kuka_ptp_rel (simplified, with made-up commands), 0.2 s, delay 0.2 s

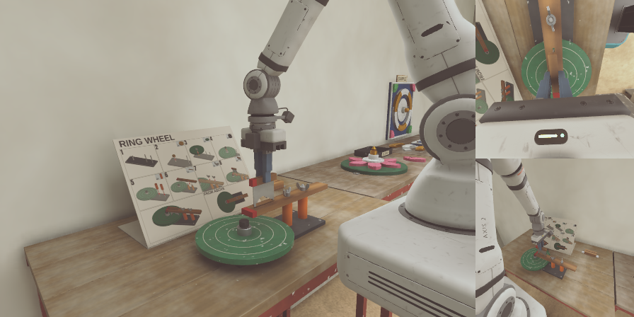R joints -20 16 130 0 34 104, 423 134 169, 0 0 -100, -100 -10 0, 13. Torso joints 534. Base. Camera -136 612 370, 80 -57 -20, -59 -81 -3

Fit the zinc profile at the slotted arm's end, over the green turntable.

PTP_REL {A1 0.02, A2 0.26, A3 0.14, A4 0.02, A5 -0.41, A6 -0.04}
GRIP(0.0)
